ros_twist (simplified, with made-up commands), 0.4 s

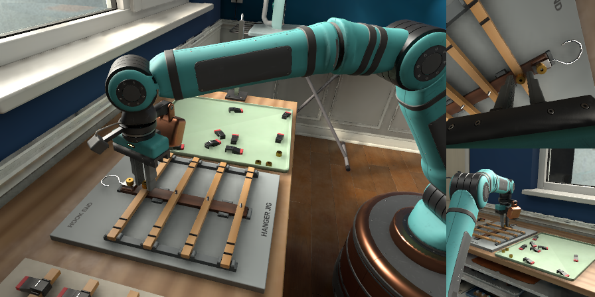R 946 289 50, 0 0 -100, 92 -40 0, 23. Base. Camera 738 764 467, 7 -83 -55, -99 -12 4

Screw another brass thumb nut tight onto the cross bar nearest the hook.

twist: {linear: {x: 0.000, y: -0.001, z: -0.001}, angular: {x: -0.01, y: 0.01, z: 2.07}}
gripper: {position: 0.023}
cmd_vel: {linear: {x: 0.000, y: 0.000}, angular: {z: 0.000}}
